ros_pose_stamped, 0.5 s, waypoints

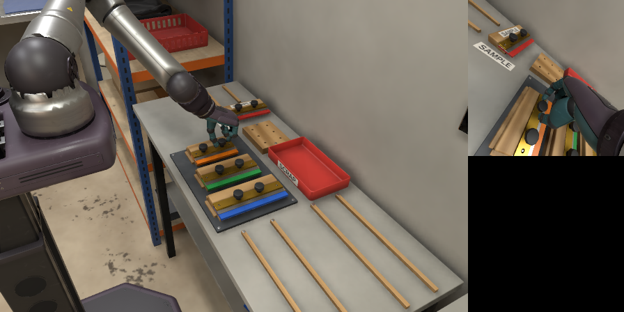R 467 102 903, 0 0 -100, 100 0 0, 18, tips 11 23 125, 20 67 125, 7 45 69, -10 42 62, -21 41 56. Base. Camera 76 -731 1552, 36 71 -61, 89 -46 0
pose: {position: {x: 0.4671, y: 0.1019, z: 0.9031}, orientation: {x: 0.707, y: 0.707, z: 0.001, w: 0.002}}
gripper: {position: 0.0176}
thumb: {thumb_x: 0.0112, thumb_y: 0.0235, thumb_z: 0.1246}
index: {index_x: 0.0198, index_y: 0.0670, index_z: 0.1251}
middle: {middle_x: 0.0069, middle_y: 0.0452, middle_z: 0.0693}
ring: {ring_x: -0.0100, ring_y: 0.0418, ring_z: 0.0623}
little: {little_x: -0.0212, little_y: 0.0409, little_z: 0.0557}
base: {forward: 0.0000, left: 0.0000, turn_left: 0.000}

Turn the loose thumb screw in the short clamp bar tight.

pose: {position: {x: 0.4670, y: 0.1015, z: 0.9032}, orientation: {x: 0.707, y: 0.707, z: 0.001, w: 0.002}}
gripper: {position: 0.0000}
thumb: {thumb_x: 0.0082, thumb_y: 0.0421, thumb_z: 0.1233}
index: {index_x: 0.0247, index_y: 0.0484, index_z: 0.1216}
middle: {middle_x: 0.0069, middle_y: 0.0451, middle_z: 0.0689}
ring: {ring_x: -0.0100, ring_y: 0.0418, ring_z: 0.0619}
little: {little_x: -0.0213, little_y: 0.0409, little_z: 0.0553}
